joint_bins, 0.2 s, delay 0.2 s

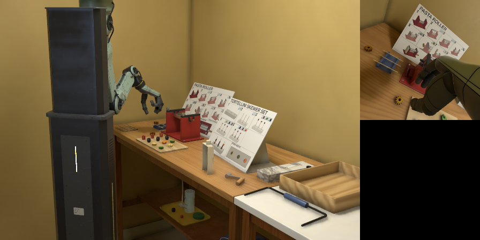R joints -2 14 102 -30 -90 48, 630 -78 988, 2 -2 -100, 60 -80 3, 39, tips 19 27 148, 31 85 150, 9 85 150, -13 49 80. Torso joints 776. Base. Camera -1761 -804 1523, 95 22 -23, 23 -97 1

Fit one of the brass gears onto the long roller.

128 128 115 127 138 135 84 128 128 128 128 128 128 128 128 128 128 128 128 128 128 128 128
